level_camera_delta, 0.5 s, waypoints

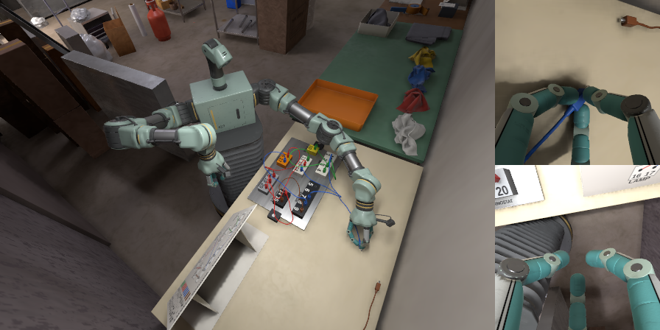R -194 719 473, 0 100 0, -96 0 -27, 23, tips 0 -19 146, 17 9 147, -17 10 147. L 355 934 270, -5 76 -65, -6 -65 -76, 9, tips 0 16 147, 11 -1 143, -11 -1 143. Base. Camera 947, -8 80 59, 99 10 0

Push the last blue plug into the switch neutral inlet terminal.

R500500500501500500501t500500500i500500500m500500500 L500500501500500500491t500499498i484504491m516503491 B500501500
